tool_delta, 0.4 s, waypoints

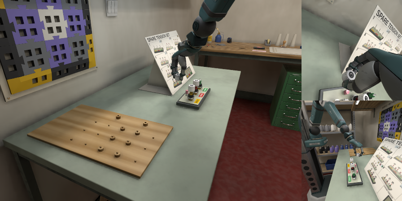R 120 252 793, 0 100 -1, -43 1 90, 21, tips 15 28 125, 24 65 126, 6 64 125. Base. Camera 375, 0 42 91, 100 0 0

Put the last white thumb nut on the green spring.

R395531500499500519486t502514497i499491498m500495498 B500500500
